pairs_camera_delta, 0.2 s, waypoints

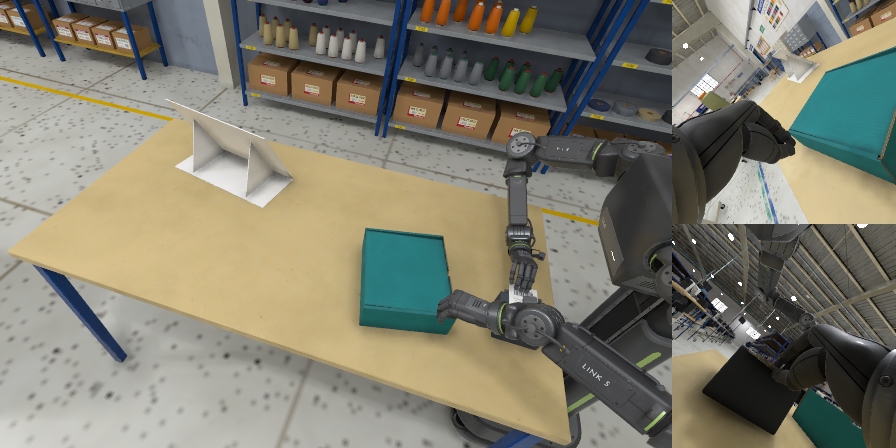R 527 183 1023, -29 94 -20, -10 -24 -97, 0, tips 13 33 104, 18 45 106, 3 46 105, -10 44 102, -23 40 92. L 251 200 823, -31 51 80, 73 66 -14, 0, tips 12 -34 104, 18 -42 105, 4 -41 105, -10 -42 102, -23 -44 92. Base. Camera 906, 7 -69 -72

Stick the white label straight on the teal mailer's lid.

R: position x=+2 y=-7 z=-2 rotation rx=+0.2 ry=+0.1 rz=-0.1 grip=+1 thumb thumb_x=+1 thumb_y=+9 thumb_z=-3 index index_x=-1 index_y=-9 index_z=-4 middle middle_x=+0 middle_y=-3 middle_z=-2 ring ring_x=+0 ring_y=-1 ring_z=+0 little little_x=+0 little_y=+0 little_z=+0 | L: position x=+0 y=+0 z=+0 thumb thumb_x=+1 thumb_y=-4 thumb_z=-1 index index_x=+0 index_y=+3 index_z=+0 middle middle_x=+0 middle_y=+1 middle_z=-1 ring ring_x=+0 ring_y=+0 ring_z=+0 little little_x=+0 little_y=-1 little_z=+0 | base forward=+0 left=+0 turn_left=+0.0
